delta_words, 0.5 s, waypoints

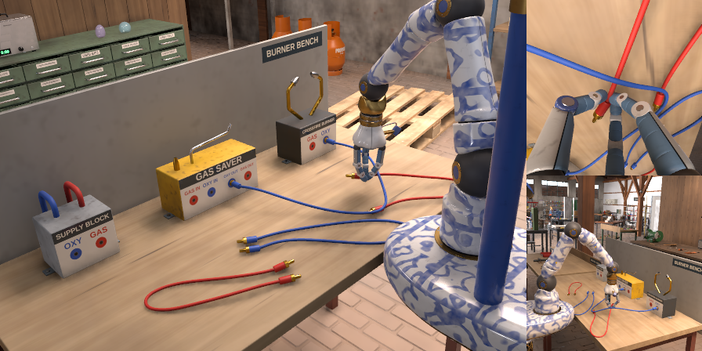R 240 683 1348, -6 100 -4, -5 -4 -100, 4, tips 0 -20 147, 3 -2 148, -4 5 149. Base. Camera 743, -3 44 90, 100 6 0

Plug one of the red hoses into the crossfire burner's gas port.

R left 35 away 92 cw 26 tipright 1 open 7t500513494i482494489m518486487 B500500500
